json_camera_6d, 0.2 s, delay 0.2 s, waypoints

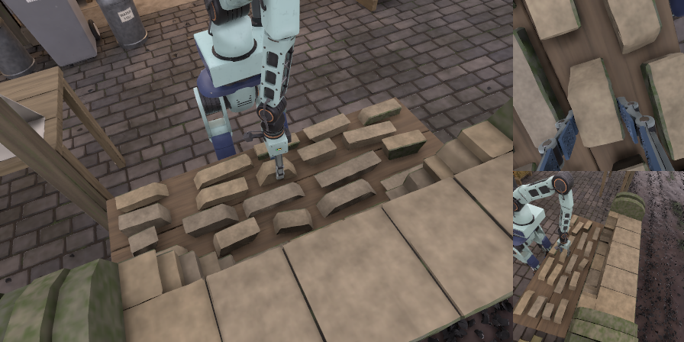R 72 -16 1063, 11 57 81, -26 -78 58, 59. Base. Camera 919, -10 -57 -81
{"arm": {"position": [0.072, -0.016, 1.063], "rotation": [-0.960, 0.271, -0.066, -0.258, -0.775, 0.577], "gripper": 0.059}, "base": [0.000, 0.000, 0.000]}

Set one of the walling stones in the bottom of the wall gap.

{"arm": {"position": [0.070, -0.025, 1.048], "rotation": [-0.961, 0.268, -0.064, -0.254, -0.774, 0.581], "gripper": 0.045}, "base": [0.000, 0.000, 0.000]}
